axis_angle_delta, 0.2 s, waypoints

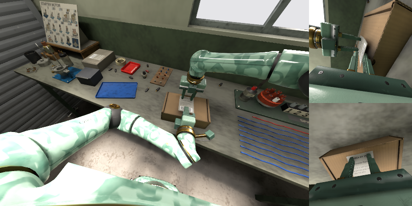R 558 -78 88, 2 -1 -100, -4 -100 1, 37. L 461 -71 95, 97 -4 -25, -25 0 -97, 14. Base. Camera 155 16 507, 61 13 -78, 22 -98 0

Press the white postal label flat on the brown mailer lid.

right position: 0.0 0.0 -0.1; rotation: 0.69 -0.66 0.29 0.7; gripper: 3.7
left position: 0.0 0.0 0.0; rotation: -0.05 -1.00 -0.04 0.8
base: 0.0 0.0 0.0
